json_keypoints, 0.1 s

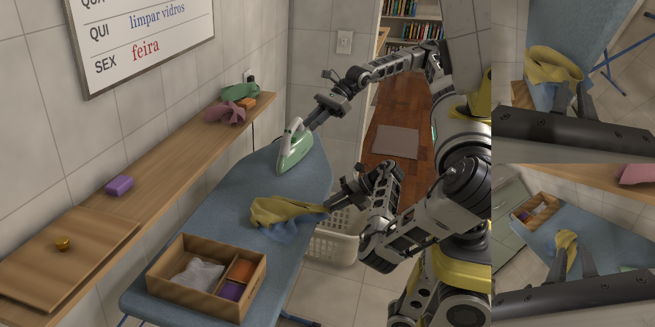R 432 -185 1137, 56 59 -58, 73 -69 0, 22. L 341 -95 912, 77 18 -62, -60 -15 -79, 16. Base. Camera 236 941 1653, 30 -81 -50, -94 -33 -2
{"right": {"points": [364.8, -256.4, 1205.6, 417.1, -170.7, 1136.5, 447.5, -199.4, 1136.5]}, "left": {"points": [249.1, -116.8, 985.7, 330.2, -97.2, 897.6, 351.6, -92.0, 925.8]}, "base": [0.0, 0.0, 0.000]}

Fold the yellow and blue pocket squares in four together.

{"left": {"points": [245.8, -114.6, 988.7, 327.4, -97.0, 900.6, 348.9, -92.2, 928.7]}}
